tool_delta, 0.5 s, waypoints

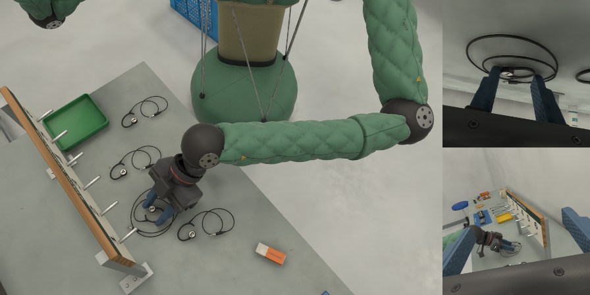R -371 376 506, 34 7 -94, -94 -2 -34, 110. L -146 741 182, -54 72 -44, 62 0 -78, 39. Camera 758, 0 91 41, 100 0 0

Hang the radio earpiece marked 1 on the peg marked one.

R500500500500500500500 L471503469501503475492
